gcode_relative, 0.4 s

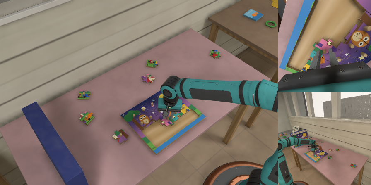R 549 232 37, 0 0 -100, 59 81 0, 26. Camera -29 746 1099, 56 -33 -76, -51 -86 0

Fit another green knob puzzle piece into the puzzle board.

G91 G1 X59.4 Y-9.6 Z24.2 A0.0 B0.0 C11.8 S25.5
